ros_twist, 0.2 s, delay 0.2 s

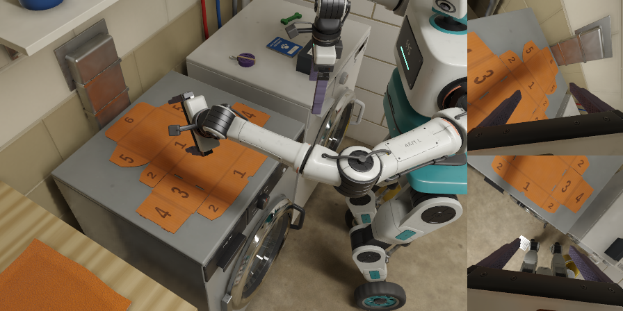R 370 44 230, 0 0 -100, 0 -100 0, 128. L 728 143 177, 48 -59 -65, 35 -55 76, 128. Base. Camera 513 921 962, 6 -65 -75, -100 -8 -1

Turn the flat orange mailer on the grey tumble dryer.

right_twist: {linear: {x: 0.000, y: 0.000, z: 0.000}, angular: {x: 0.00, y: 0.00, z: 0.00}}
right_gripper: {position: 0.128}
left_twist: {linear: {x: -0.029, y: 0.108, z: -0.051}, angular: {x: 0.90, y: 0.05, z: -0.48}}
left_gripper: {position: 0.128}
cmd_vel: {linear: {x: 0.000, y: 0.000}, angular: {z: 0.00}}
